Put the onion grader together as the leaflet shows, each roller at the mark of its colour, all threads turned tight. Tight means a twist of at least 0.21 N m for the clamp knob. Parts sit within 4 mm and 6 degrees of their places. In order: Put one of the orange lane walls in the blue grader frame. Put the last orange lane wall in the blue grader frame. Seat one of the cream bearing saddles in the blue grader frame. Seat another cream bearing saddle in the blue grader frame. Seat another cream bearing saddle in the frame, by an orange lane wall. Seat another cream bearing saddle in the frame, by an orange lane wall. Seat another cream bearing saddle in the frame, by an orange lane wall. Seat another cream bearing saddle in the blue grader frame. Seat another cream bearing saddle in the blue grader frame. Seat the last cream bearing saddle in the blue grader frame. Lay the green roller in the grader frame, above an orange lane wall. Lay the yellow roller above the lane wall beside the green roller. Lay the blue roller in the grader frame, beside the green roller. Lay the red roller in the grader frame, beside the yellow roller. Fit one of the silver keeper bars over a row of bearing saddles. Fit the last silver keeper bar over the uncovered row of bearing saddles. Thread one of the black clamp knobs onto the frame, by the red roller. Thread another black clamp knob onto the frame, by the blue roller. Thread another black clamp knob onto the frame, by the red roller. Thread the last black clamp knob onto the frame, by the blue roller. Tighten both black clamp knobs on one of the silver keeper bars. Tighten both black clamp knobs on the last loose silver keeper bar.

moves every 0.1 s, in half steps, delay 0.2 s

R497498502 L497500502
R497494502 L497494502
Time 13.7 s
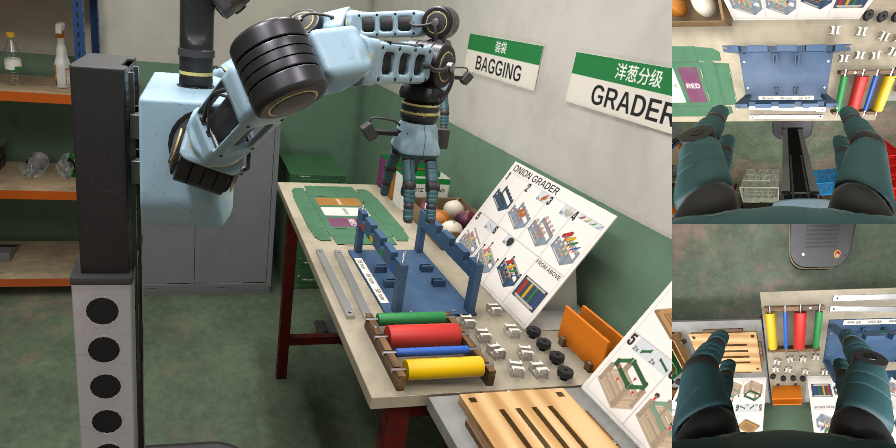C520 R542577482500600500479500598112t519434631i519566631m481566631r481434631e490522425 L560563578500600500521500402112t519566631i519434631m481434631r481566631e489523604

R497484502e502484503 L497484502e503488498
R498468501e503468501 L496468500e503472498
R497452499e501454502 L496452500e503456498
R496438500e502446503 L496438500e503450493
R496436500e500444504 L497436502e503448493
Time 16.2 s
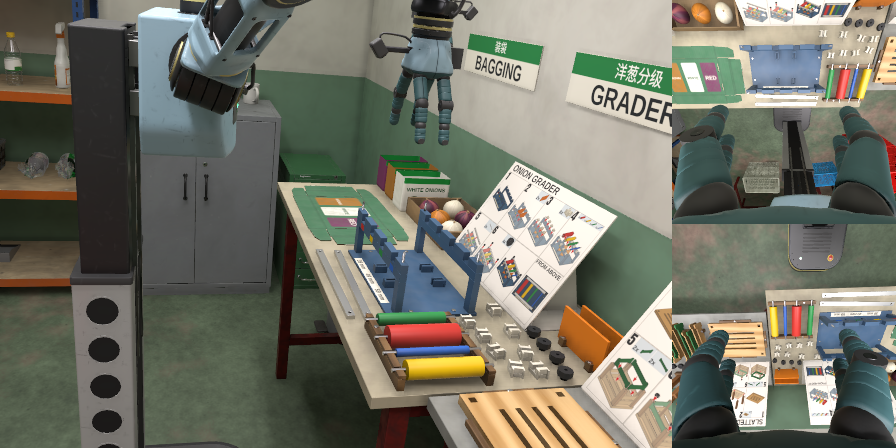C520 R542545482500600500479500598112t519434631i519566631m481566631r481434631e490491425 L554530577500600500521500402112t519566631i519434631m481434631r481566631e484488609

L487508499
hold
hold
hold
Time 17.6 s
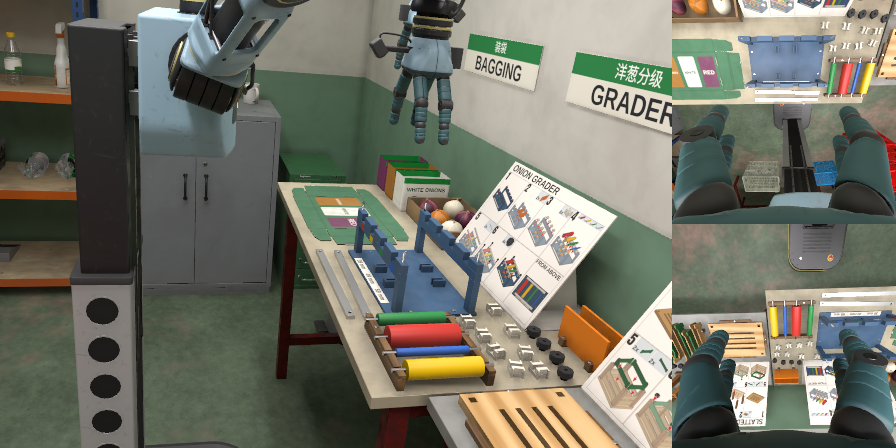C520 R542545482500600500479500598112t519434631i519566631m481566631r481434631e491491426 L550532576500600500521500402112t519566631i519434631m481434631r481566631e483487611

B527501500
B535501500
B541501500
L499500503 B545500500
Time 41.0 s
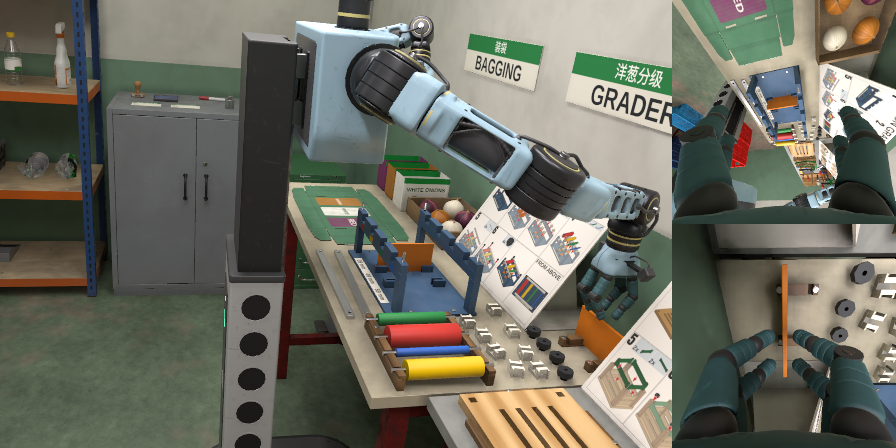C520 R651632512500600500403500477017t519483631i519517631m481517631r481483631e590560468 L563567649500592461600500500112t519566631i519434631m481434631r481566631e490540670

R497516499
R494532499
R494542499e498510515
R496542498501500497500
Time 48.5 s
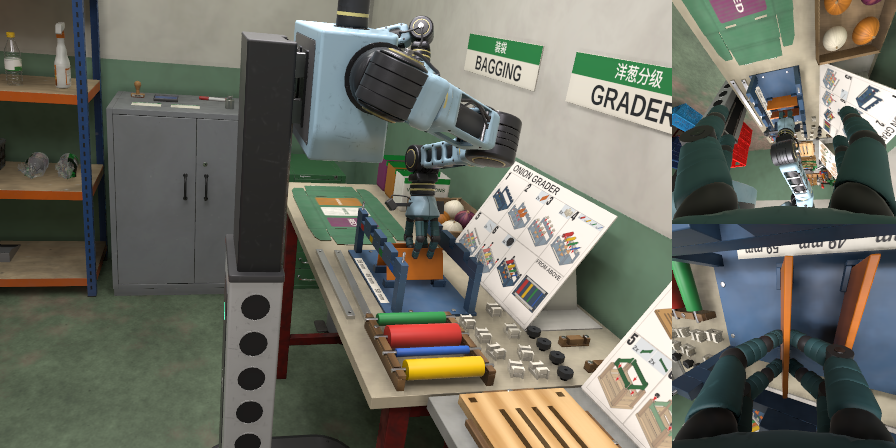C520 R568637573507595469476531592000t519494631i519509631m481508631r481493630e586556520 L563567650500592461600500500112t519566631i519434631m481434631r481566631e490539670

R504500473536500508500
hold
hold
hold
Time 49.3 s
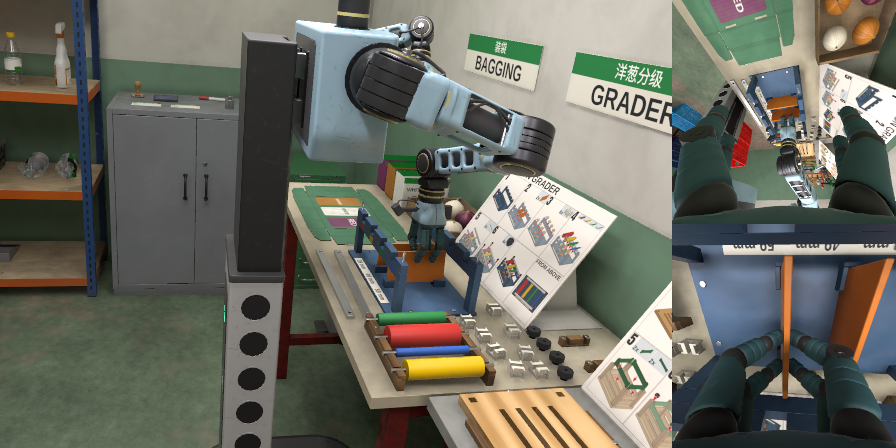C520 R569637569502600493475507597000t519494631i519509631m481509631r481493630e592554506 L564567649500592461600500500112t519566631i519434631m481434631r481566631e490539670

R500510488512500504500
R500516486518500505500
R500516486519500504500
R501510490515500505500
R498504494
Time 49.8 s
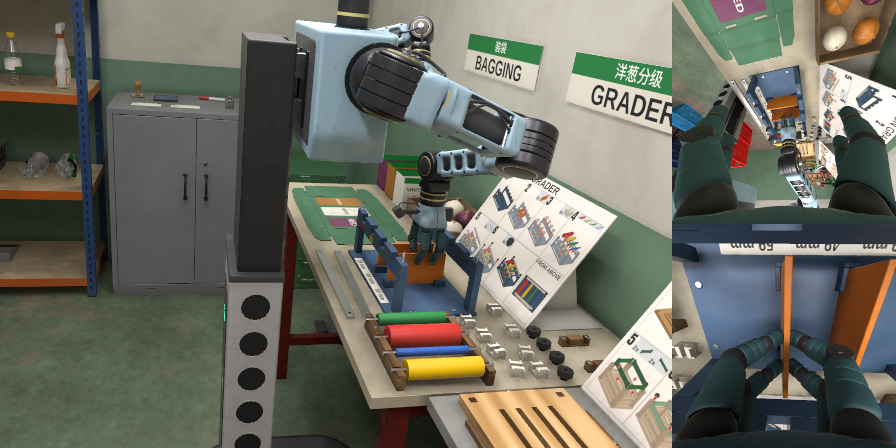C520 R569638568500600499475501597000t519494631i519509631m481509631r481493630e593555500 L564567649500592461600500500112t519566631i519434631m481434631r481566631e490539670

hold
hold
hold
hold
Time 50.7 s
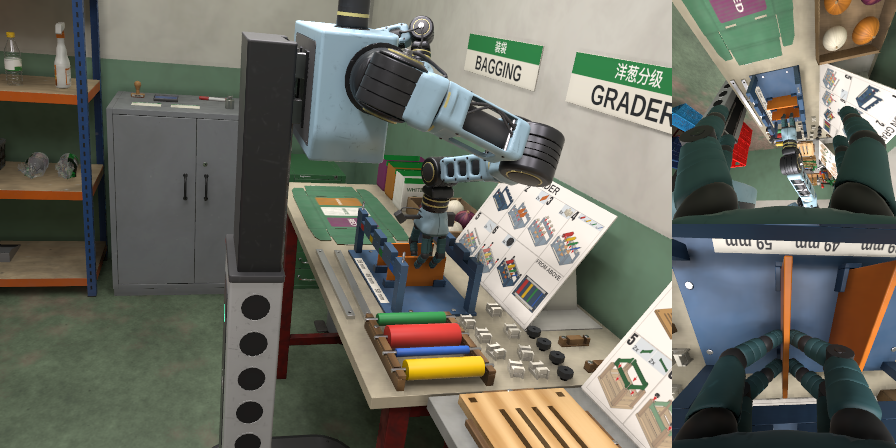C520 R570639568498600504475495597003t519492631i519511631m481510631r481491631e594556498 L564567649500592461600500500112t519566631i519434631m481434631r481566631e490539670

Rt500490500i500508500m500508500r500491500
hold
Rt500495500i500503500m500503500r500495500
Rt500499500
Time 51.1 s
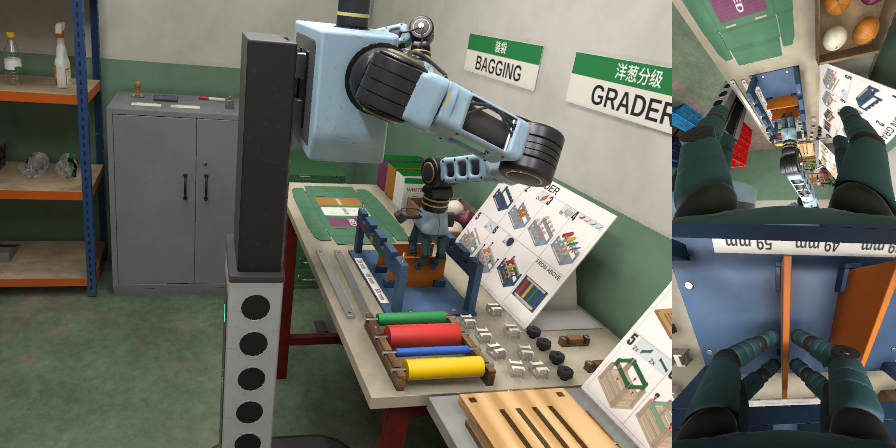C520 R570639568498600504475495597017t519484631i519517631m481517631r481484631e594556498 L564567649500592461600500500112t519566631i519434631m481434631r481566631e490539670

Ri500499500
hold
Ri500499500
R498494497
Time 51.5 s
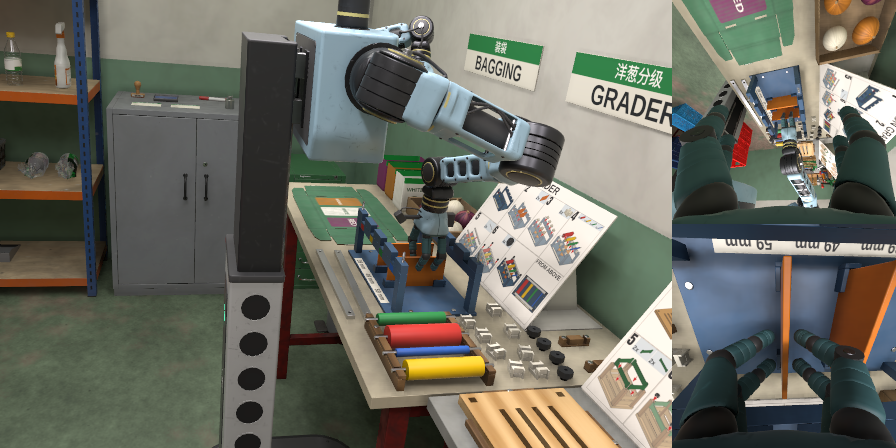C520 R570639568498600504475495597019t519483631i519518631m481517631r481483631e594556498 L564567649500592461600500500112t519566631i519434631m481434631r481566631e490539670

R498470497
R499438498
R499404498
R499384498e518440491
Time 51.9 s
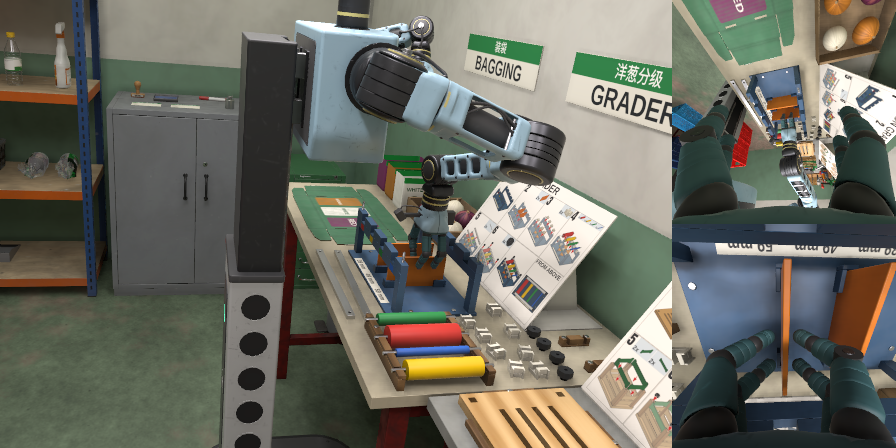C520 R570635568498600505475495597018t519483631i519517631m481517631r481483631e595554497 L564567649500592461600500500112t519566631i519434631m481434631r481566631e490539670

R499390498
R499410498
R498444497
hold
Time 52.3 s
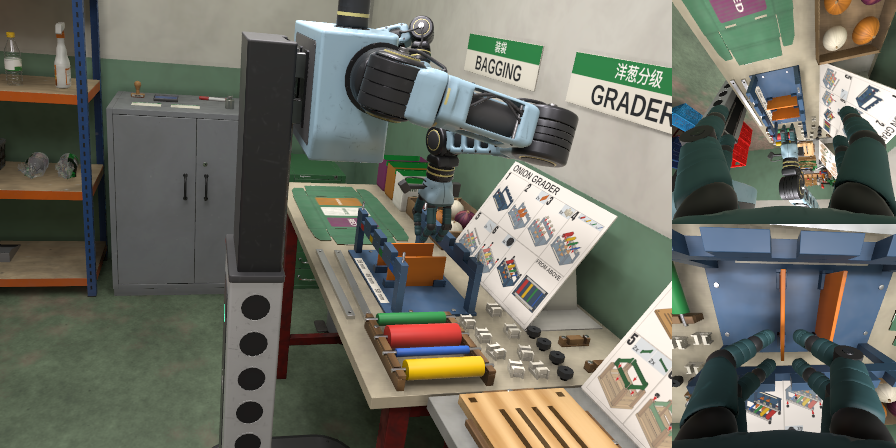C520 R570618568498600505475495597018t519483631i519517631m481517631r481483631e597545495 L564567649500592461600500500112t519566631i519434631m481434631r481566631e490539670

R498490497
hold
hold
hold
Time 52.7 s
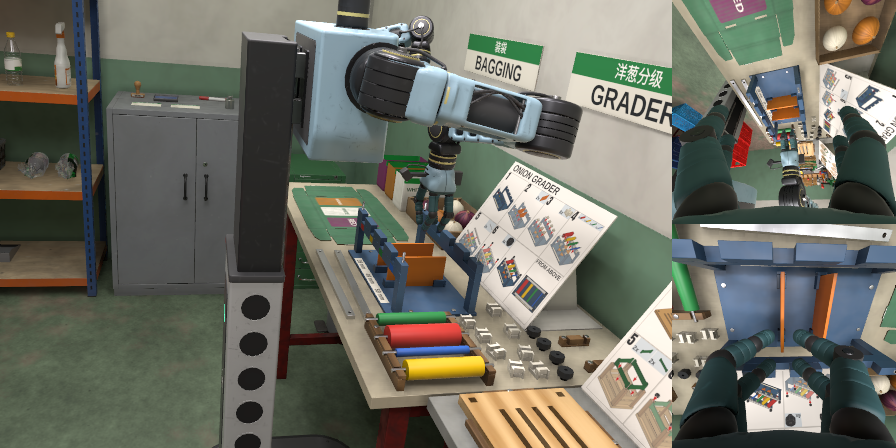C520 R570615567498600504475495597018t519483631i519517631m481517631r481483631e597544495 L564567649500592461600500500112t519566631i519434631m481434631r481566631e490539670

B496500500
B483499500
B468498500
B457498500
B455498500
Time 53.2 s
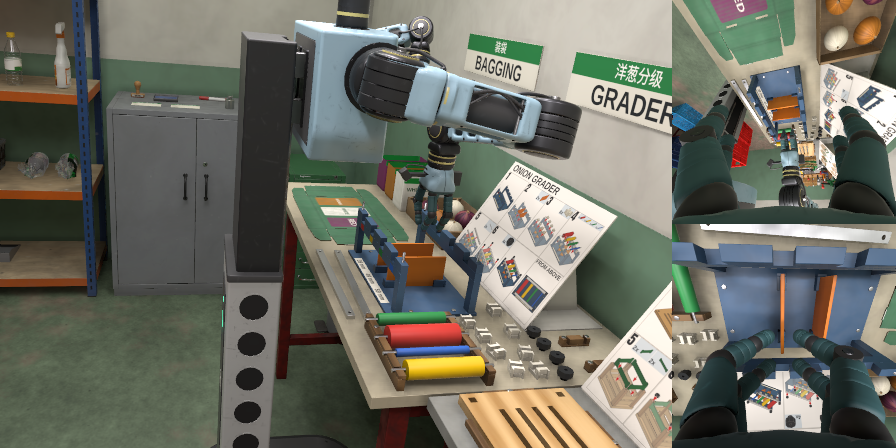C520 R567615567497600504475495597018t519483631i519517631m481517631r481483631e591544493 L561568649499592461600501500112t519566631i519434631m481434631r481566631e483540668

B461498500
B476498500
hold
hold
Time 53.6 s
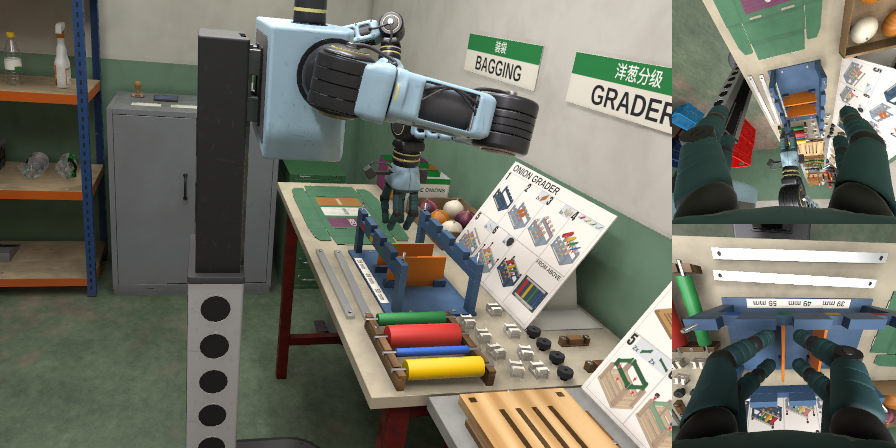C520 R546614561499600505475495597018t519483631i519517631m481517631r481483631e575544489 L539567643501592461600499500112t519566631i519434631m481434631r481566631e468539664

hold
hold
hold
hold
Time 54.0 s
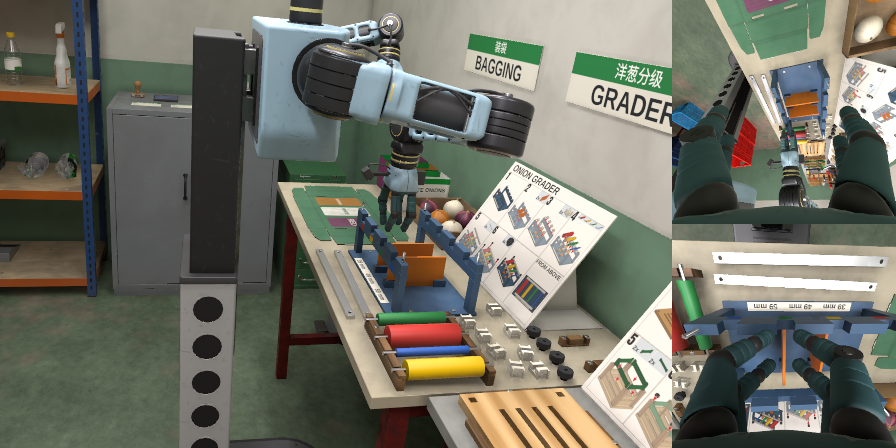C520 R549615562498600504475495597018t519483631i519517631m481517631r481483631e576544489 L543568644499592461600500500112t519566631i519434631m481434631r481566631e469539664

hold
hold
hold
hold
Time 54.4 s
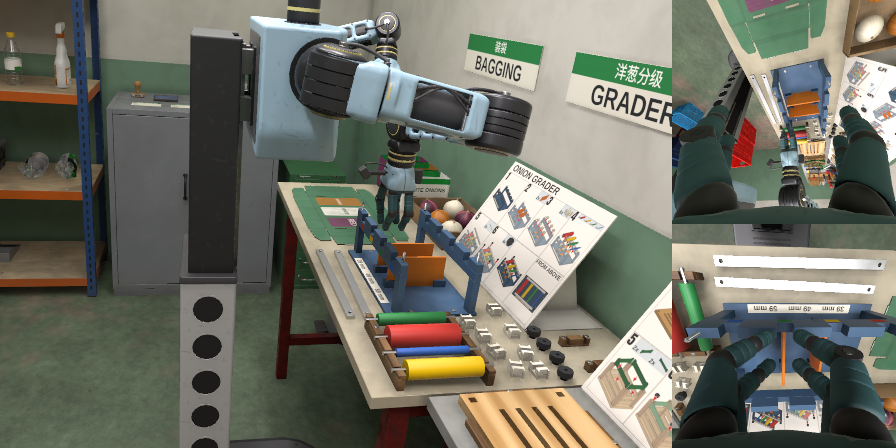C520 R547614561498600504475495597018t519483631i519517631m481517631r481483631e575544489 L541567643500592461600500500112t519566631i519434631m481434631r481566631e468539664

hold
hold
R505480490502508499500t500494500i500506500m500506500r500494500
R520466480503518501500
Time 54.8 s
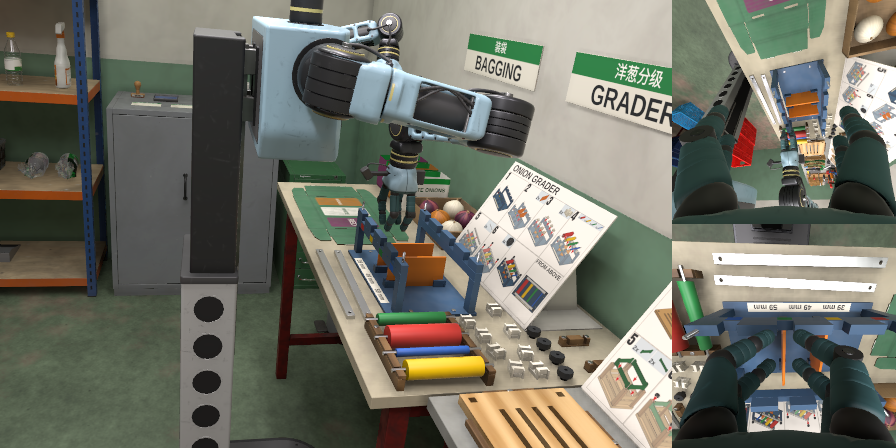C520 R548615562498600504475495597018t519483631i519517631m481517631r481483631e575544489 L542567643500592461600500500112t519566631i519434631m481434631r481566631e468539664

R549460457508538502500
R572466435512556504500
R594482414516576506500
R609500400518590510500
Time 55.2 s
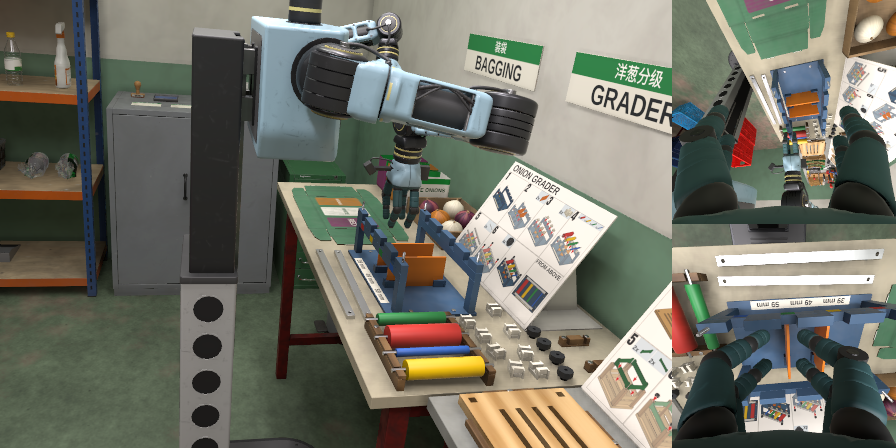C520 R554609556498600509493491599029t519477631i519523631m481523631r481477631e576541479 L542567644500592461600500500112t519566631i519434631m481434631r481566631e468539664

R619516393519596514500
R621528392518598517500e448506362
R621540392519596519500
R619548393517596520500
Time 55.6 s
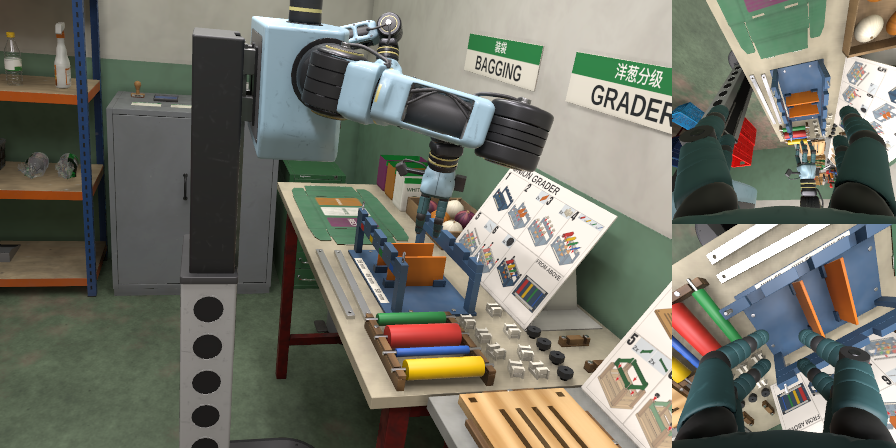C520 R570610542498598519538483591030t519477631i519523631m481523631r481477631e570543454 L542567643500592461600500500112t519566631i519434631m481434631r481566631e468539664

R618556394518592521500
R616564395518590524500
R612574397519586526500
R607584403517582527500
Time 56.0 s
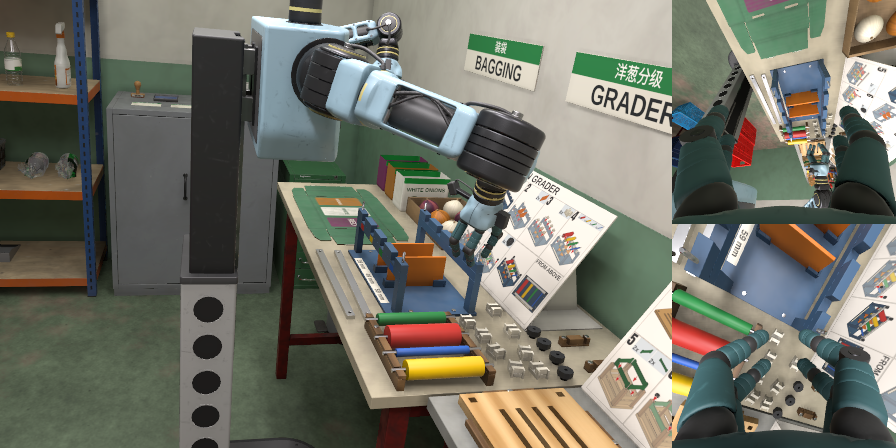C520 R590618525499595530581483556030t519477631i519523631m481523631r481477631e561545440 L541567643500592461600500500112t519566631i519434631m481434631r481566631e468539664

R593594415516572525500
R578600429513560520500
R553594452509542513500e508540528
R530578473504524507500
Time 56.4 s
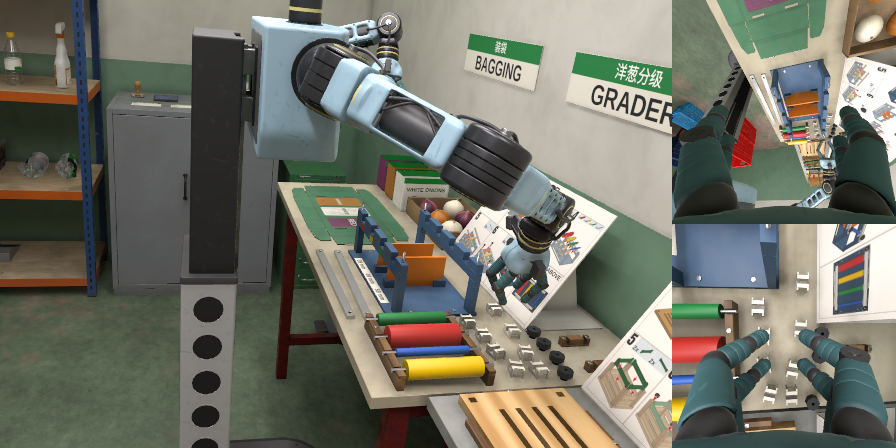C520 R607632510500592539599495513030t519477631i519523631m481523631r481477631e558551439 L542567643500592461600500500112t519566631i519434631m481434631r481566631e468539664

R511550488
R502524496500504500500
hold
hold
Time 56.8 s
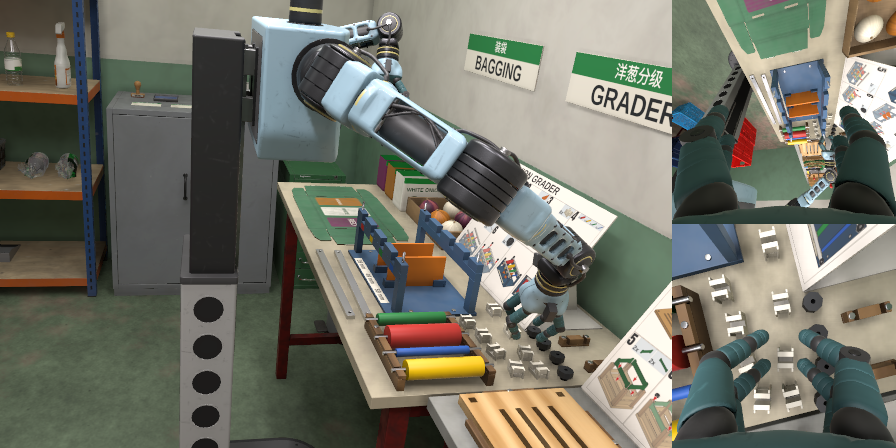C520 R613644505501591542600500498030t519477631i519523631m481523631r481477631e559555442 L542567643500592461600500500112t519566631i519434631m481434631r481566631e468539664

hold
R498500501
hold
R498506501
R498520501502500499500
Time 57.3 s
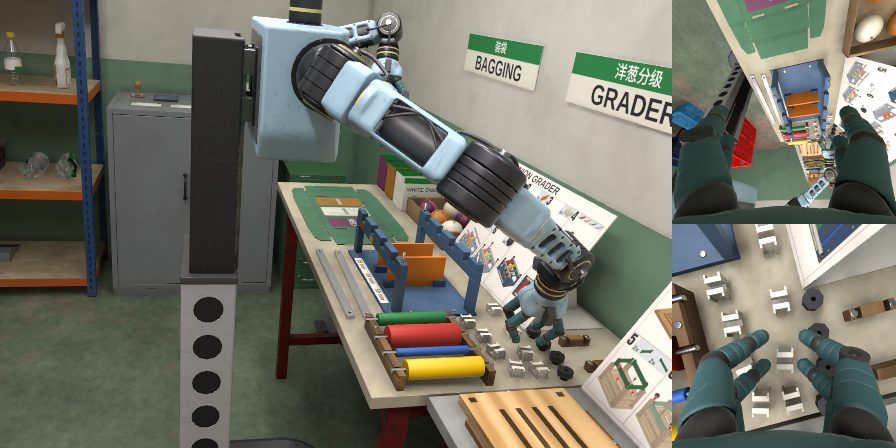C520 R613644505501591542600500498030t519477631i519523631m481523631r481477631e559556442 L542567643500592461600500500112t519566631i519434631m481434631r481566631e468539664

R498530501
R498534501
R500528500
R499518498
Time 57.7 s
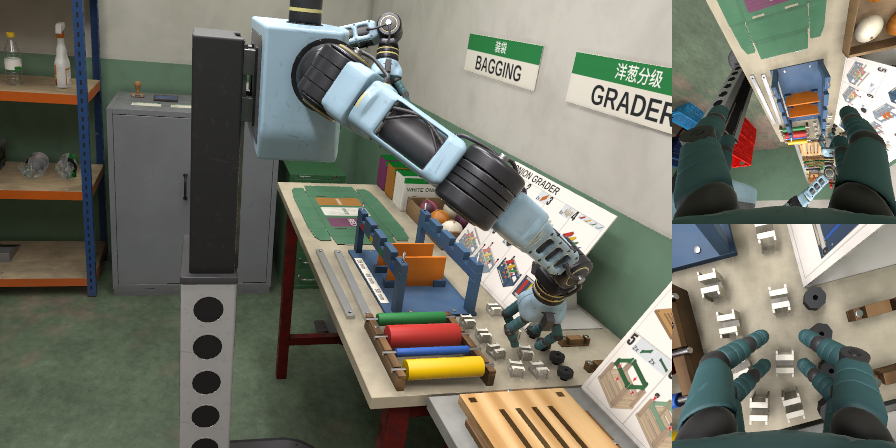C520 R613648505502590543600499498030t519477631i519523631m481523631r481477631e559558444 L542567643500592461600500500112t519566631i519434631m481434631r481566631e468539664

hold
hold
hold
Rt500505500i500494500m500494500r500504500
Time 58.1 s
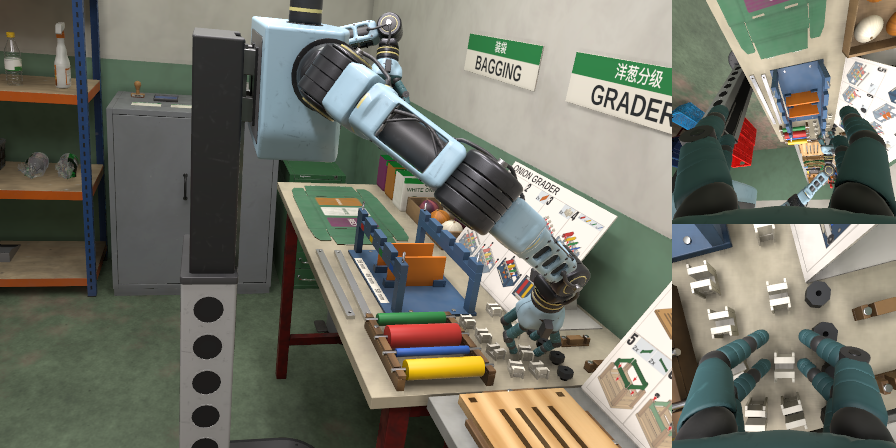C520 R613651505502590543600499498030t519477631i519523631m481523631r481477631e559559445 L542567643500592461600500500112t519566631i519434631m481434631r481566631e468539664

hold
Rt500505500r500504500
Rt500504500i500496500m500496500r500504500
Rt500503500r500504500
Ri500496499m500496499r500502500
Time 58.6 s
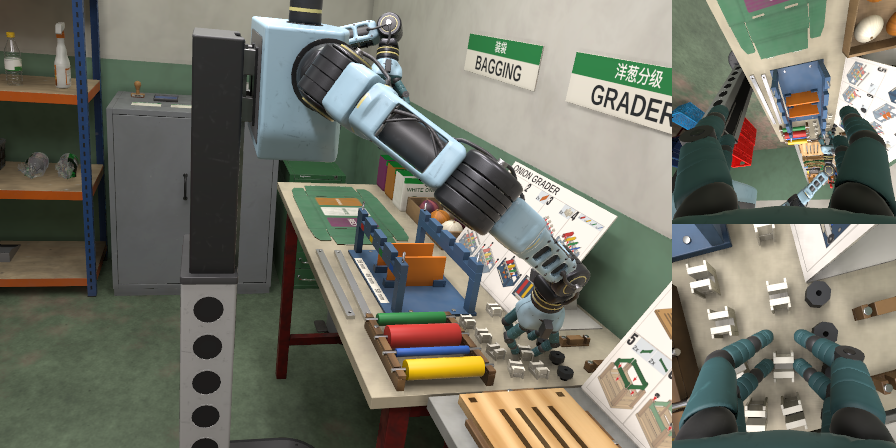C520 R613651505502590543600499498017t519483631i519517631m481517631r481481631e559559445 L542567643500592461600500500112t519566631i519434631m481434631r481566631e468539664

Rt500505498i500491497m500491497r500508498
Rt500501500i500499500m500498500r500503500
Ri500502501m500499500r500504500
Rt500498501
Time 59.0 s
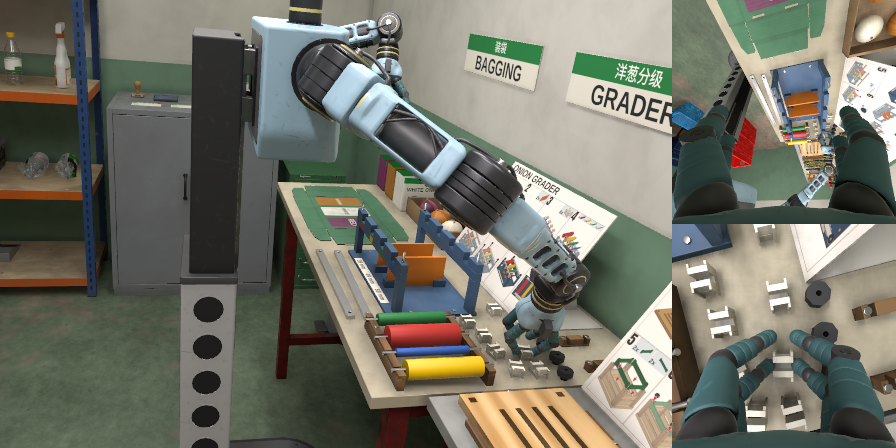C520 R613651505502590543600499498008t519487630i519511630m481516631r481482631e559559445 L542567643500592461600500500112t519566631i519434631m481434631r481566631e468539664

R497494499m500498499r500504499
R498468501i500501500r500504499
R496434505m500497499r500505499
R491392523501498502500m500496499
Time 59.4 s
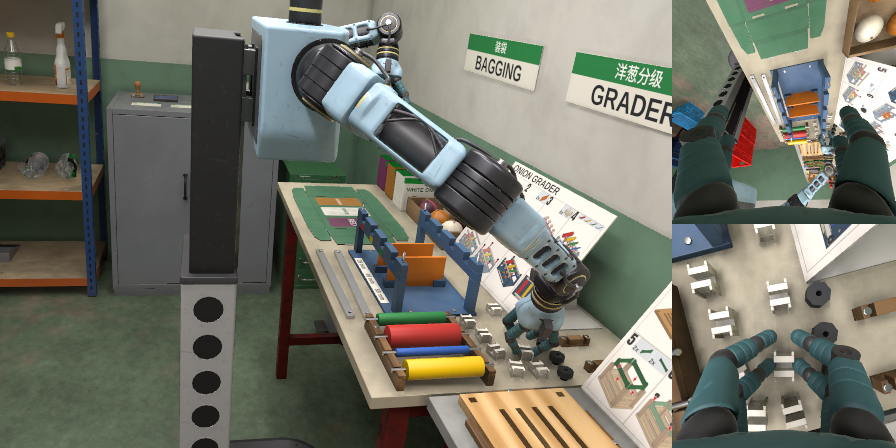C520 R613650506502590543600499498014t519485631i519515631m481517632r481483632e559559444 L542567643500592461600500500112t519566631i519434631m481434631r481566631e468539664

R482366542500496504500e505438475
R473358569500494504500m500495499r500505499
R465364594502492506500m500495498
R457382615503490508500m500494498r500505498
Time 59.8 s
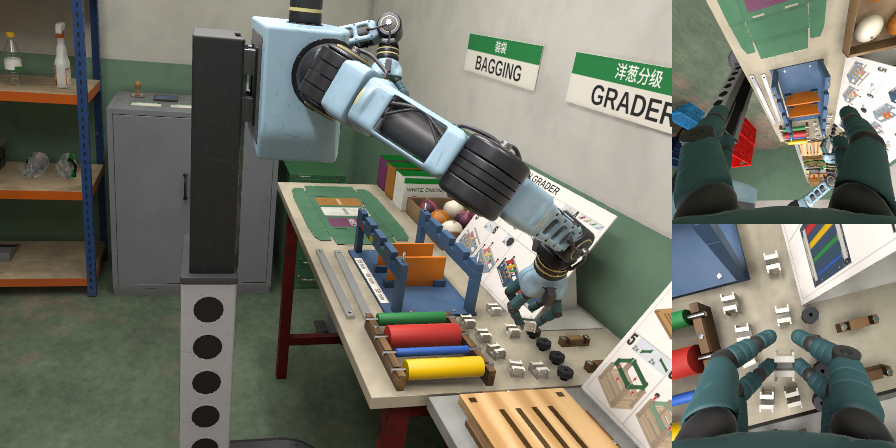C520 R611630512500590543600500499014t519485631i519515631m481517632r481484632e560550440 L541567643500592461600500500112t519566631i519434631m481434631r481566631e468539664

R452396630504488510500
R449414639504488510500m500494498r500506498
R447426648504488510500e550488586
R445442651505488511500m500493498r500506498e549490599
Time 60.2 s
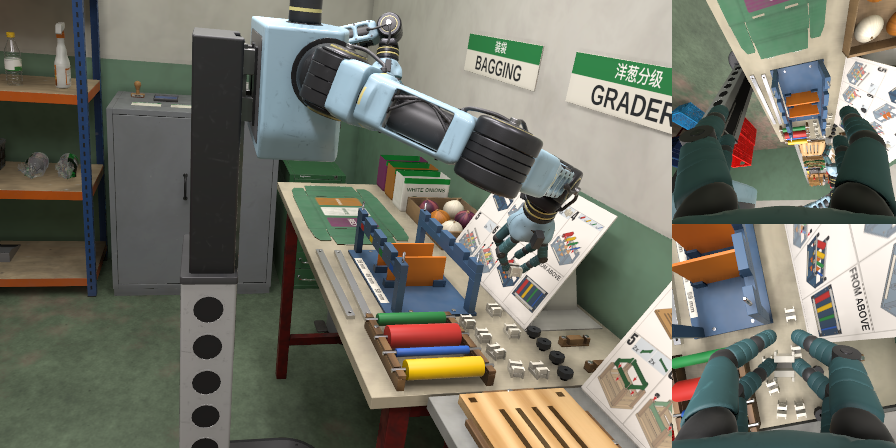C520 R604612532494590544600505505014t519485631i519515631m481517631r481484632e565545446 L542567643500592461600500500112t519566631i519434631m481434631r481566631e468539664

R443454655505486511500e545492611
R440468659506486510500
R441482661506486510500m500493498
R441498661506488510500r500507497
